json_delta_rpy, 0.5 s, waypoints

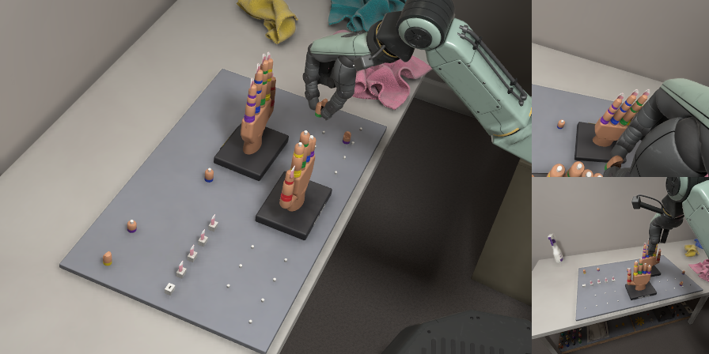R 503 -38 241, 8 8 -99, 74 -67 0, 1, tips 19 41 148, 22 69 150, 8 54 76, -13 51 67. Base. Camera 523 1120 1154, 3 -73 -69, -98 -14 10

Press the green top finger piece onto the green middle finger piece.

{"arm": {"position": {"x": 14.7, "y": 27.9, "z": 1.1}, "rotation": {"roll": 0.5, "pitch": 0.4, "yaw": -16.3}, "grip": 0.00, "thumb": {"thumb_x": 1.9, "thumb_y": 13.4, "thumb_z": -4.3}, "index": {"index_x": 2.9, "index_y": -13.3, "index_z": -4.7}, "middle": {"middle_x": -0.1, "middle_y": 0.1, "middle_z": 0.5}, "ring": {"ring_x": 0.0, "ring_y": -0.8, "ring_z": 0.5}}, "base": {"forward": -0.2, "left": 0.0, "turn_left": 0.0}}
